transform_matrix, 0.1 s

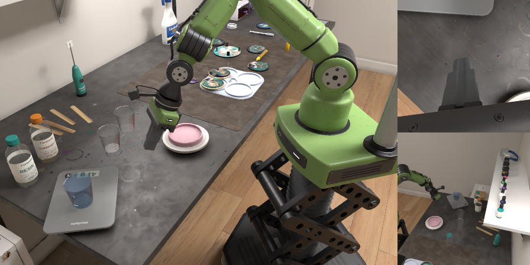R 506 -43 115, 42 6 -91, 14 -99 0, 0. Camera 561 700 691, -20 -78 -59, -97 25 -1
matrix: 0.898 0.135 0.418 0.506 0.123 -0.991 0.057 -0.043 0.422 0.000 -0.906 0.115; gripper: 0.000

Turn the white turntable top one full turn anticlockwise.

matrix: 0.949 0.126 0.290 0.452 0.118 -0.992 0.045 -0.065 0.293 -0.008 -0.956 0.112
